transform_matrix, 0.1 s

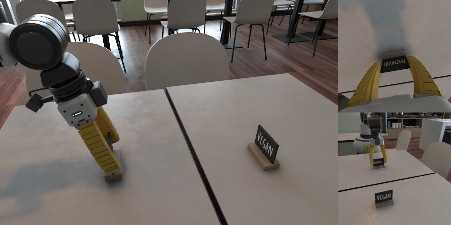R 558 -10 790, 29 -1 -96, 1 100 0, 73. Camera 601 -419 1149, 16 82 -55, 98 -21 -2
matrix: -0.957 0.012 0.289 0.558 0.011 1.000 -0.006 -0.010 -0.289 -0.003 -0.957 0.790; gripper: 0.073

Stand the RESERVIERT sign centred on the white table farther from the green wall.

matrix: -0.957 0.012 0.288 0.557 0.011 1.000 -0.006 -0.010 -0.288 -0.003 -0.958 0.804; gripper: 0.065
